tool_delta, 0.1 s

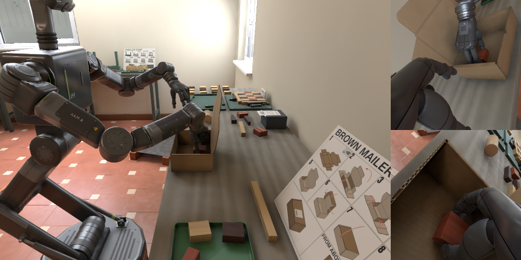R 3 499 974, 14 99 -1, 4 0 100, 43, tips 15 16 124, 24 74 125, 6 74 125, -10 42 56, -22 42 51. L -82 370 1182, 13 98 -17, -60 21 77, 96, tips 15 12 123, 24 -105 125, 6 -106 125, -10 -40 66, -22 -39 60. Base. Camera 1304, -1 39 92, 100 2 0

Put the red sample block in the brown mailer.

R500500500500500500485t501507499i499496499m500496499r500499501l501500500 L500500500500500500500t500499500i500498500m500500500r500500501l500500500 B500500500
